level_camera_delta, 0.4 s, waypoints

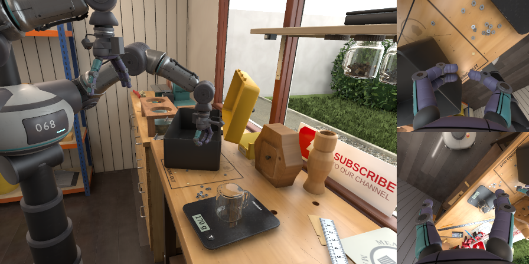R -183 104 510, 0 100 0, 46 0 89, 83, tips 0 -50 96, 8 49 97, -8 49 97. L 23 324 710, 0 100 1, -56 1 -83, 13, tips 0 13 84, 8 -11 84, -8 -11 85. Camera 462, 1 37 93, 100 -3 0

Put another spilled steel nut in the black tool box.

R500500500 L507574465500472500499i500500500m500500500
